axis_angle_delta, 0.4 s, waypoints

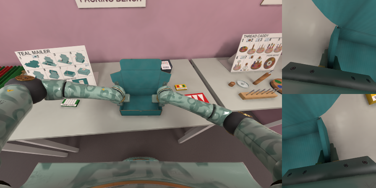R 491 -122 820, 42 -1 -91, 0 -100 1, 10. L 495 123 820, 42 0 -91, 0 -100 0, 10. Base. Head 0 53. Camera 132 0 1377, 60 0 -80, 0 -100 0

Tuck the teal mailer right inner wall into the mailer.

right position: 0.0 -0.1 -0.4; rotation: -0.57 -0.56 -0.60 0.9; gripper: 2.3
left position: -0.1 0.0 -0.2; rotation: 0.07 -0.61 -0.79 0.6; gripper: 2.2
base: 0.0 0.0 0.0
